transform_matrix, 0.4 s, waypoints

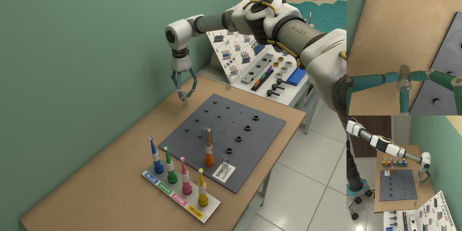R 316 -827 922, 0 0 -100, -67 74 0, 19, tips 0 -16 199, 14 8 199, -13 8 199. Base. Camera 283 50 1610, 8 -74 -67, -99 0 -11
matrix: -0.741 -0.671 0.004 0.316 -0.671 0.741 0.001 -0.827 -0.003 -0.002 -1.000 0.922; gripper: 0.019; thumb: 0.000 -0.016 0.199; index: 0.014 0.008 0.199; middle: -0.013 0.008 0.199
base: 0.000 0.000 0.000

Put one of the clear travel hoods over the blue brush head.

matrix: -0.748 -0.664 0.004 0.343 -0.664 0.748 0.000 -0.738 -0.003 -0.003 -1.000 0.984; gripper: 0.001; thumb: 0.000 0.000 0.193; index: -0.007 -0.004 0.190; middle: 0.009 -0.005 0.189
